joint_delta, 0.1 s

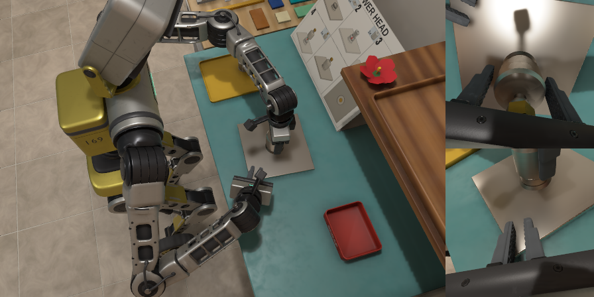R joints -25 42 18 131 -92 66 -48, 331 -210 27, 40 73 -56, 88 -48 0, 14. L joints 87 -12 -88 67 -94 91 -113, 413 -138 56, 0 0 -100, 20 98 0, 70. Torso joints 344. Base. Camera 173 -593 1034, 7 43 -90, 96 -27 -5

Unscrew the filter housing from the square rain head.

R501501497498498501501500 L503497496495505498333460 B500500500
